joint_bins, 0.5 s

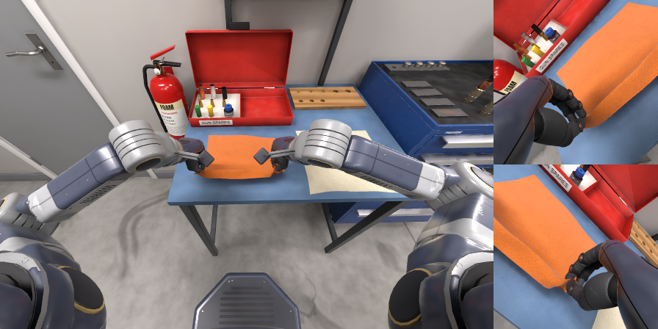R joints 41 75 -78 123 50 -91 61, 431 -95 913, 0 0 -100, 98 20 0, 0, tips 17 45 122, 24 57 125, 7 52 123, -10 43 56, -22 42 51. L joints 52 68 -74 126 50 -92 50, 427 142 912, 0 0 -100, -98 21 0, 0, tips 16 -44 122, 24 -55 124, 6 -53 123, -11 -43 56, -22 -42 51. Torso joints 486. Base. Head 0 52. Camera 108 0 1341, 61 0 -79, 0 -100 0

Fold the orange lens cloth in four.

124 131 133 121 131 124 129 0 128 128 128 128 128 128 128 128 128 128 128 128 128 128 128 121 137 135 117 136 129 127 0 128 128 128 128 128 128 128 128 128 128 128 128 128 128 128 129 128 128 128 128 128
